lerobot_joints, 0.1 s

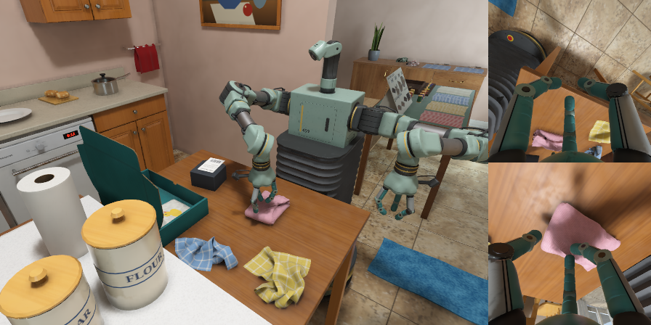R joints 111 5 -119 77 -83 88 26, 515 4 77, -10 -1 -99, -98 -15 10, 39, tips 0 -56 147, 8 5 147, -14 8 149. L joints 107 77 -94 120 -123 123 61, 372 400 120, 0 0 -100, 51 86 0, 30, tips 0 23 146, 20 -12 146, -20 -12 147. Torso joints 253. Base. Camera 1215 463 710, -69 -53 -50, -61 80 -1
{"right_j1.pos": 110.6, "right_j2.pos": 4.5, "right_j3.pos": -118.5, "right_j4.pos": 76.9, "right_j5.pos": -83.1, "right_j6.pos": 87.9, "right_j7.pos": 26.4, "right_grip.pos": 27, "right_thumb_x.pos": 0.0, "right_thumb_y.pos": -55.9, "right_thumb_z.pos": 146.6, "right_index_x.pos": 8.5, "right_index_y.pos": 4.8, "right_index_z.pos": 146.8, "right_middle_x.pos": -14.2, "right_middle_y.pos": 8.3, "right_middle_z.pos": 148.6, "left_j1.pos": 107.0, "left_j2.pos": 76.8, "left_j3.pos": -93.7, "left_j4.pos": 119.7, "left_j5.pos": -123.1, "left_j6.pos": 122.8, "left_j7.pos": 60.5, "left_grip.pos": 21, "left_thumb_x.pos": 0.0, "left_thumb_y.pos": 23.2, "left_thumb_z.pos": 146.2, "left_index_x.pos": 19.8, "left_index_y.pos": -11.6, "left_index_z.pos": 146.4, "left_middle_x.pos": -20.0, "left_middle_y.pos": -11.6, "left_middle_z.pos": 146.6, "t1.pos": 253.3, "forward.pos": 0.0, "left.pos": 0.0, "turn_left.pos": 0.0}

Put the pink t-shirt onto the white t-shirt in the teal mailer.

{"right_j1.pos": 110.6, "right_j2.pos": 4.5, "right_j3.pos": -118.5, "right_j4.pos": 76.9, "right_j5.pos": -83.1, "right_j6.pos": 87.9, "right_j7.pos": 26.3, "right_grip.pos": 24, "right_thumb_x.pos": 0.0, "right_thumb_y.pos": -55.7, "right_thumb_z.pos": 146.3, "right_index_x.pos": 8.3, "right_index_y.pos": 4.8, "right_index_z.pos": 146.9, "right_middle_x.pos": -8.8, "right_middle_y.pos": 4.5, "right_middle_z.pos": 146.9, "left_j1.pos": 107.0, "left_j2.pos": 76.8, "left_j3.pos": -93.7, "left_j4.pos": 119.7, "left_j5.pos": -123.1, "left_j6.pos": 122.8, "left_j7.pos": 60.6, "left_grip.pos": 21, "left_thumb_x.pos": 0.0, "left_thumb_y.pos": 23.3, "left_thumb_z.pos": 146.2, "left_index_x.pos": 19.0, "left_index_y.pos": -11.1, "left_index_z.pos": 147.2, "left_middle_x.pos": -19.7, "left_middle_y.pos": -11.0, "left_middle_z.pos": 146.7, "t1.pos": 253.3, "forward.pos": 0.1, "left.pos": 0.0, "turn_left.pos": 0.0}
